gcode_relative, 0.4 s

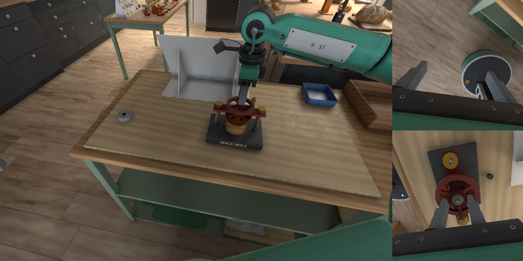R 568 -260 185, 1 0 -100, 92 -40 1, 35. L 436 419 191, 0 0 -100, 0 -100 0, 110. Base. Camera 133 -16 525, 68 -15 -72, -21 -98 0

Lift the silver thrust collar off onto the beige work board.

T1 G91 G1 X0.4 Y0.5 Z-9.8
